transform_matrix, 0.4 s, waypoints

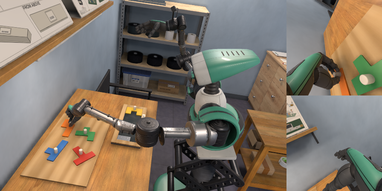R 457 -292 1324, 67 56 -49, 69 -72 11, 96, tips 15 -12 123, 21 106 124, 4 106 125, -13 107 122, -28 104 102. L 756 77 894, 45 8 -89, -19 98 -1, 9, tips 15 -31 125, 24 -56 126, 6 -56 126, -10 -40 63, -21 -39 57. Base. Camera 370 979 1684, 3 -85 -52, -99 -10 12
right matrix: 0.293 0.687 0.665 0.457 0.408 -0.719 0.563 -0.292 0.865 0.106 -0.491 1.324; gripper: 0.096; thumb: 0.015 -0.012 0.123; index: 0.021 0.106 0.124; middle: 0.004 0.106 0.125; ring: -0.013 0.107 0.122; little: -0.028 0.104 0.102
left matrix: -0.875 -0.189 0.446 0.756 -0.171 0.982 0.081 0.077 -0.453 -0.006 -0.891 0.894; gripper: 0.009; thumb: 0.015 -0.031 0.125; index: 0.024 -0.056 0.126; middle: 0.006 -0.056 0.126; ring: -0.010 -0.040 0.063; little: -0.021 -0.039 0.057
base: 0.000 0.000 0.000

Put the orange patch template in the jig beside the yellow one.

right matrix: 0.293 0.687 0.665 0.457 0.408 -0.719 0.563 -0.292 0.865 0.107 -0.491 1.324
left matrix: -0.875 -0.190 0.446 0.756 -0.171 0.982 0.081 0.077 -0.454 -0.005 -0.891 0.899; gripper: 0.000; thumb: 0.015 -0.038 0.123; index: 0.022 -0.051 0.124; middle: 0.006 -0.053 0.125; ring: -0.010 -0.041 0.059; little: -0.021 -0.041 0.054
